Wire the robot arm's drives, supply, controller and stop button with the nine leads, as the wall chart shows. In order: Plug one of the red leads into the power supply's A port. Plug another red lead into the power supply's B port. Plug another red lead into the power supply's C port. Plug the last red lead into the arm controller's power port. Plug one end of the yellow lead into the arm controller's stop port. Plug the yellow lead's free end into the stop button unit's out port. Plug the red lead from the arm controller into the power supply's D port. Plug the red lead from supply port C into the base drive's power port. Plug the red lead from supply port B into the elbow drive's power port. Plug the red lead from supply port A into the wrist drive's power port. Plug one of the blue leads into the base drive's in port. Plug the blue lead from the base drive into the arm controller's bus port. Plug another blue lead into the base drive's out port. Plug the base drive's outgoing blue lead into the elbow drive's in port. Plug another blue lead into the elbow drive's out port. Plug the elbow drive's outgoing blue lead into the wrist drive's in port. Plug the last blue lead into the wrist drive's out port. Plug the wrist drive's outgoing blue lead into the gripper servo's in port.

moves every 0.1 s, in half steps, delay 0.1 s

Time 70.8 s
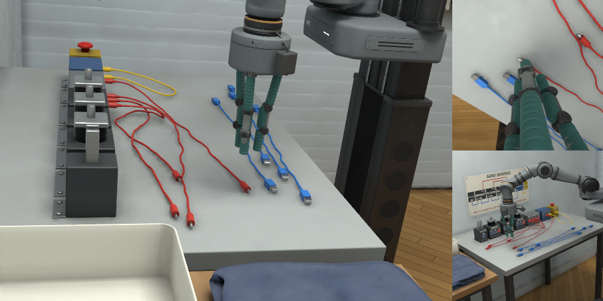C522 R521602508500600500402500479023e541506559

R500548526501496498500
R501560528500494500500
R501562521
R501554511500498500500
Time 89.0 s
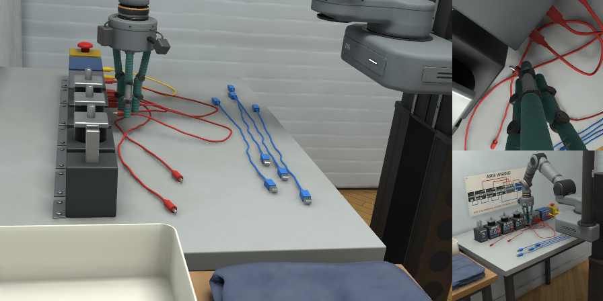C522 R459613572500600500495500600018e501498575

R497498498500502500500
R492498497500504500500
R491500495
R490500497
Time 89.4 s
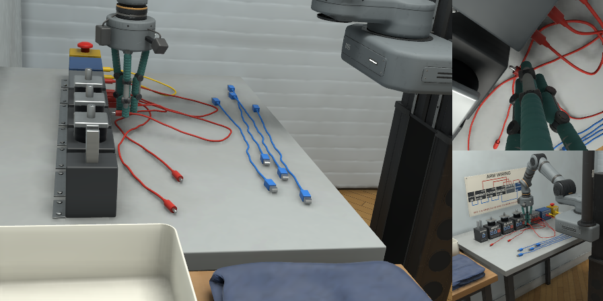C522 R458613571500600500496500600018e501498574

R488500499
R488500499
R490500497
R490500497
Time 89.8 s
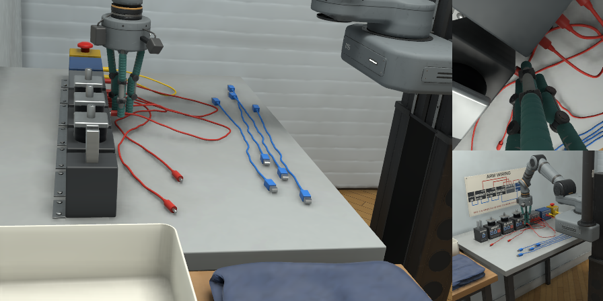C522 R455613571500600500496500600018e500500574

R487500497499500502500
R484500498499500504500
R481500495
R478500496
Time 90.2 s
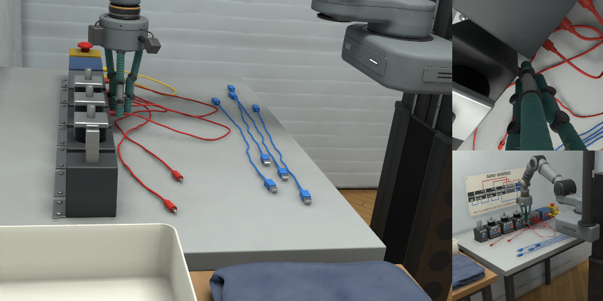C522 R455613570500600500496500600018e499501574

R474500495
R471500495
R474500495
R497500500499498502500
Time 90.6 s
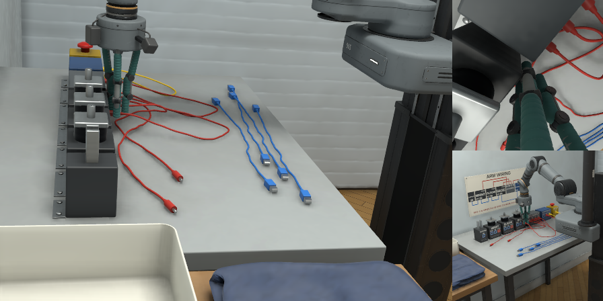C522 R453613570501600500497500600018e498502574

hold
hold
hold
hold
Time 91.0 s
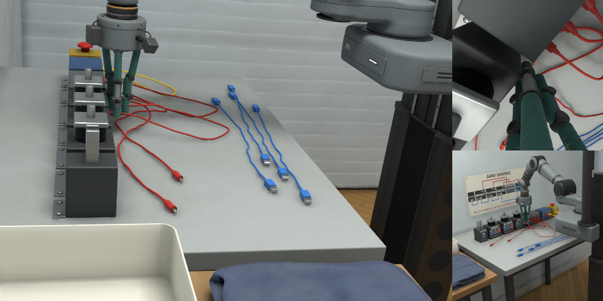C522 R453613570500600499497501600018e499501574

hold
R499500502500500503500
R502500501
hold
hold
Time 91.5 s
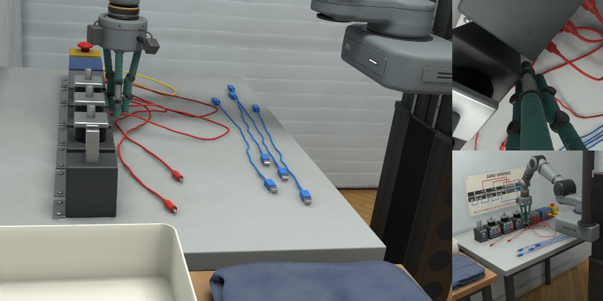C522 R454613570499600500496500600018e499501574

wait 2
R502500501500500500510
R502496501501500498505
R506480502
R512464501
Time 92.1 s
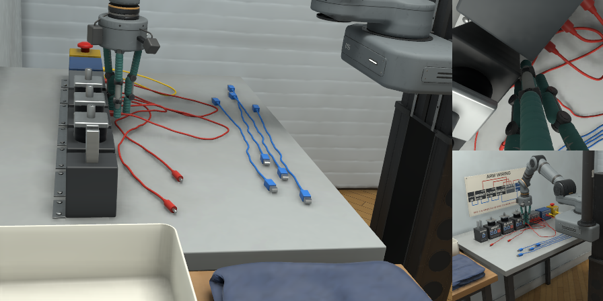C522 R454613570499600500496500600022e499501574

R528456504500496500500
R539458502500490500500
R538472484501480498500
R533486460501470498500
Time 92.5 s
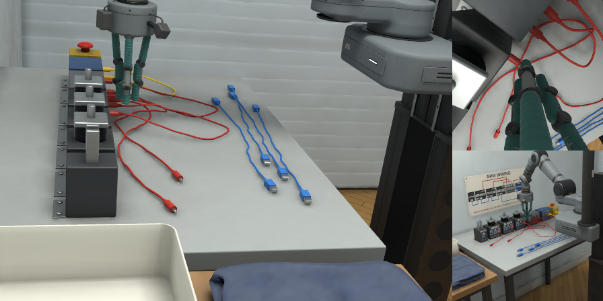C522 R459604571499600500493500600023e505492575

R530494435501458498500
R529496416501448498500
R530498402500440497500
R531500392498432499500
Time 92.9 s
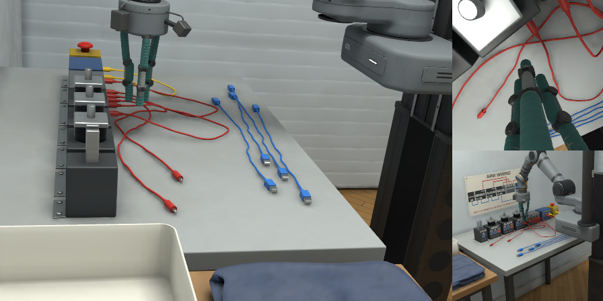C522 R466602558499600500463499593023e509488566

R532500388500430500500
R534500387500430500500
R533500389500430500500
R532500388500430500500
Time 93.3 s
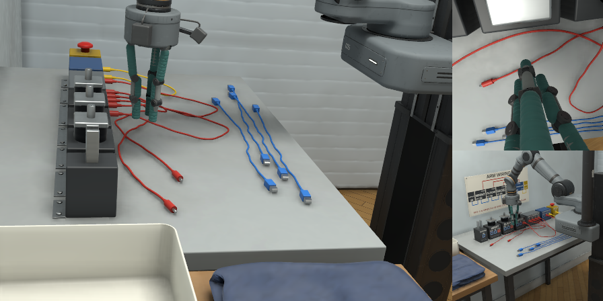C522 R473602534500600500421500561023e514488552

R532500388500432500500
R533500386498430499500
R532502391498432499500
R529500394500434500500
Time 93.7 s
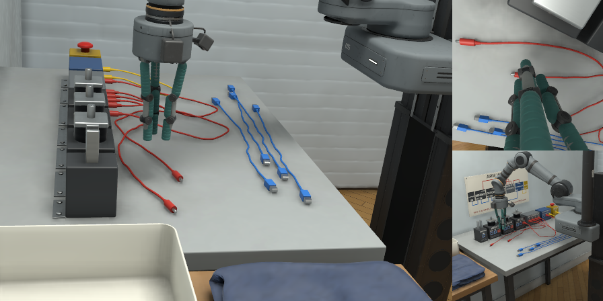C522 R480602509500600500401500512023e518492537

R527500407499442502500
R522500423499454502500
R515500441498464499500
R512500456498472499500
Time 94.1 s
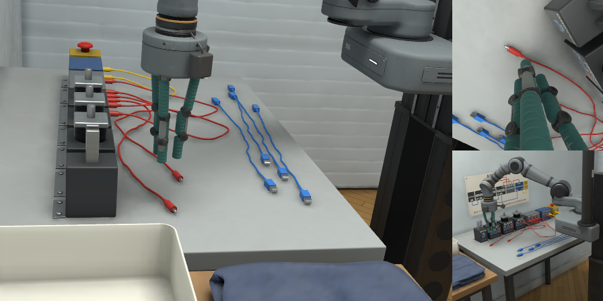C522 R486602490500600500404500472023e523499525

R506500476499484502500
R502500491
hold
R500500500498500499500
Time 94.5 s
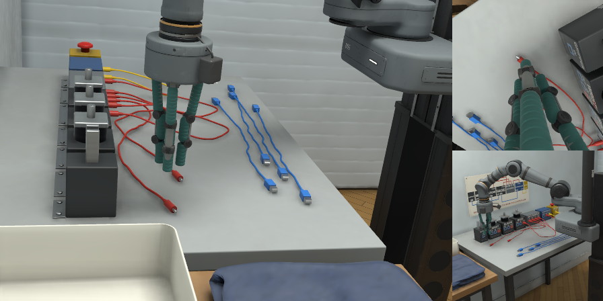C522 R488602482500600500411500455023e524502521

hold
hold
R499520512500502500509
R497542520502504501500
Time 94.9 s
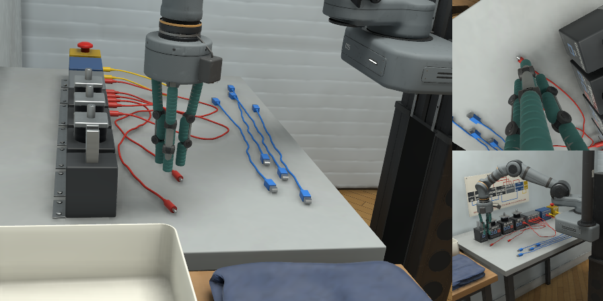C522 R488602482500600500411500455023e524502522

R497558523502506501500
R498562519500506500500
R499558512
R501548506
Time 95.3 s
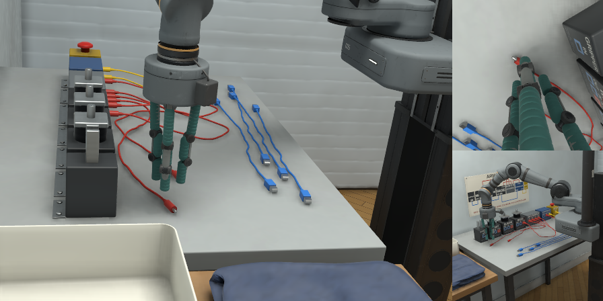C522 R488611486500600501409500458032e521506522

R500536500
R500526500
R500514500
R502506501
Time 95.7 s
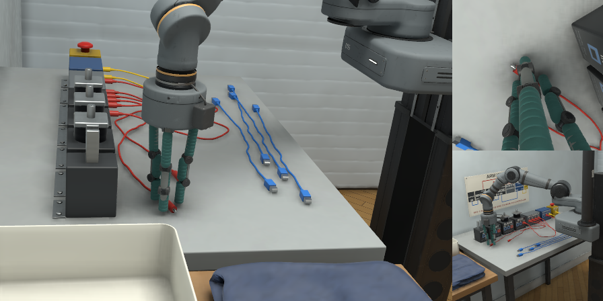C522 R488621487500600500409500459032e520511521

hold
hold
hold
R500500500500500500482
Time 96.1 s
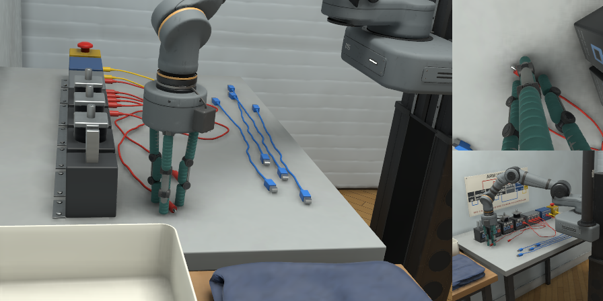C522 R488623487500600500409500459032e520511520

hold
R500498500
hold
hold
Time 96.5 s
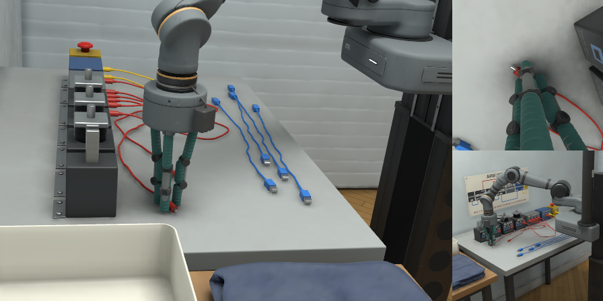C522 R488623487500600500409500459019e520511521

hold
R500500500500500500495
hold
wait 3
R499482502500502500500
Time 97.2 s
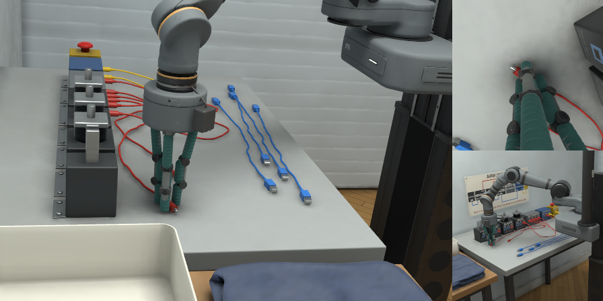C522 R488623487500600500409500459018e520511521

R499466504500506500500
R498460509500514500500
R497464513500524500500
R491458521501536498500
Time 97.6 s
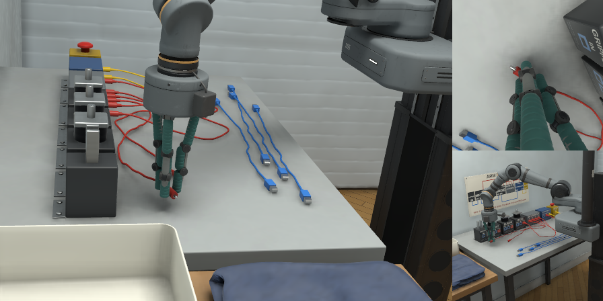C522 R488617488499600500407499464018e520507522

R489452530501544498500
R486452547498554499500
R480460565500562500500
R474474576501566498500
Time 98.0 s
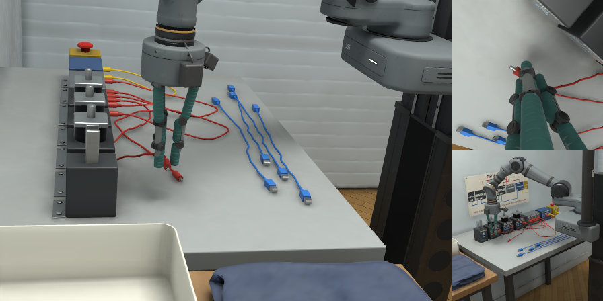C522 R485607495499600500400499497018e521498528

R472488582501566498500
R472496582500566497500
R471498584501566498500
R472500585500566500500
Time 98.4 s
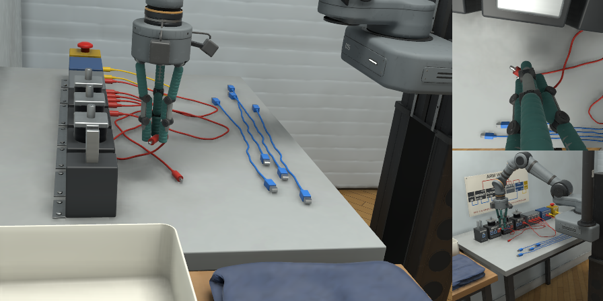C522 R478603515500600500415500552018e517492539

R472502582500566500500
R472500582502566501500
R470502581503564500500
R473510570501558498500
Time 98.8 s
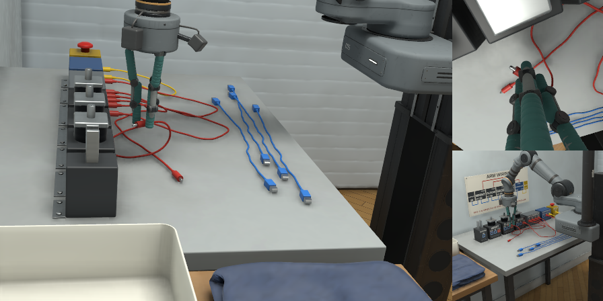C522 R473603531500600500446500584018e513490550

R474520556500550500500
R477528533502540501500
R482532514502532501500
R486534502500520503500
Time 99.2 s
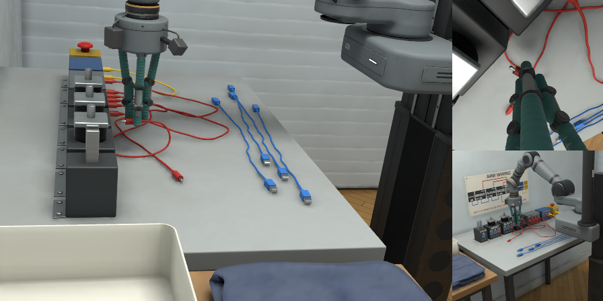C522 R467608544501600500485500599018e508493557

R487532497499510502500
R492518497
R497506500
R500500500499500502500
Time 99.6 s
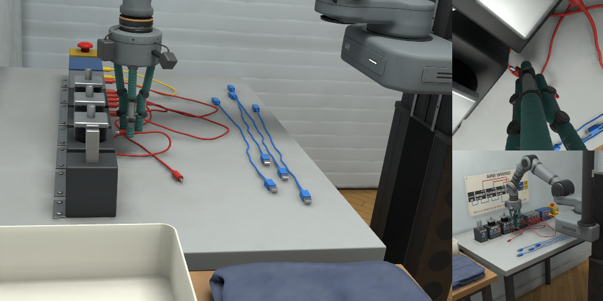C522 R464613544501600500493500600018e505498556

hold
hold
hold
R498500499500504500500
R495500496500506500500
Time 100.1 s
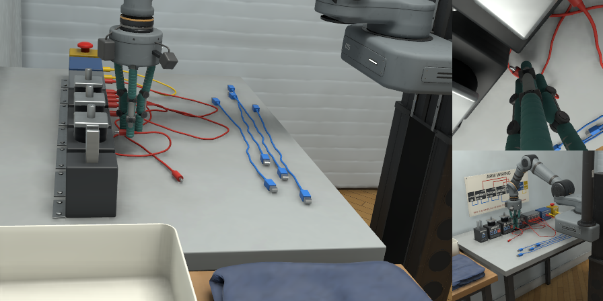C522 R464613544500600500493500600018e505498557

R491500495
R488500496
R488500499
R488500499
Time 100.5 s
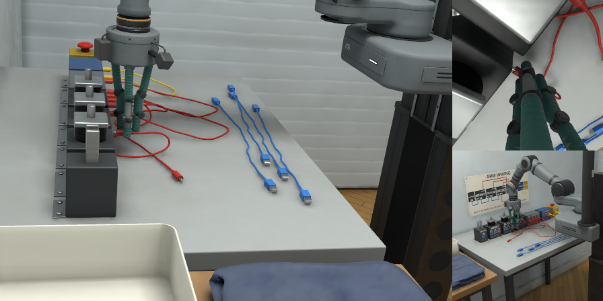C522 R463613543500600500496500600018e504499556

R490500497502500501500
R487500497
R484500498
R482500497
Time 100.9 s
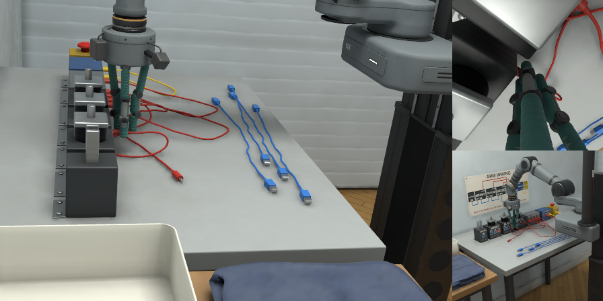C522 R461613542501600501496499600018e503501556

R480500497
R475500496499500504500
R471500495
R471500495
